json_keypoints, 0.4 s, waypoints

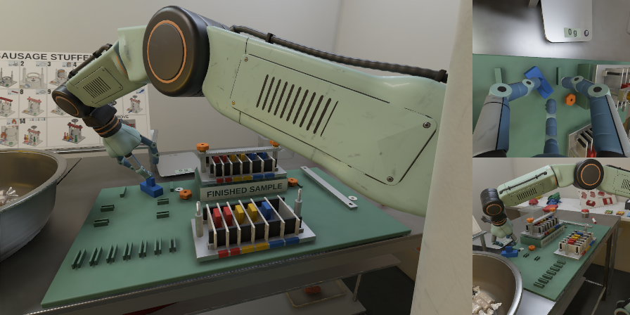R 621 260 954, 25 -48 -84, -57 -77 27, 41, tips 0 -29 146, 24 14 146, -24 14 146. Base. Camera -62 267 1225, 86 -36 -35, -38 -92 2
{"arm": {"points": [591.0, 317.2, 1055.3, 637.9, 283.7, 945.8, 603.2, 236.8, 962.1], "thumb": [0.0, -28.7, 146.2], "index": [24.4, 13.8, 146.4], "middle": [-24.4, 14.1, 146.3]}, "base": [0.0, 0.0, 0.000]}

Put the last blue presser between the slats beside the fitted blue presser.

{"arm": {"points": [594.9, 305.9, 1031.3, 641.7, 273.6, 921.4, 607.6, 226.4, 937.3], "thumb": [0.0, -28.8, 146.2], "index": [24.5, 13.7, 146.3], "middle": [-24.3, 13.9, 146.0]}, "base": [-0.1, -0.1, 0.000]}
